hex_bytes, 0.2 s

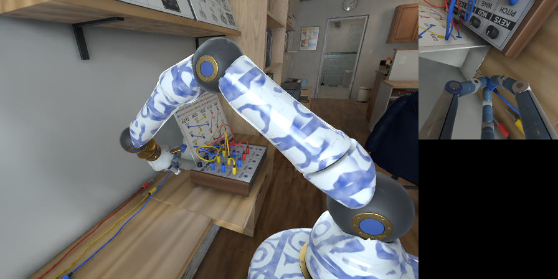R -149 392 671, 27 73 63, -30 68 -67, 11, tips 0 -13 145, 13 5 146, -13 5 146. Base. Camera 459, -2 39 92, 100 4 0

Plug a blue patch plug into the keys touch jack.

8A473C6DF6768358BCFFF800800800800800800800800800800800800
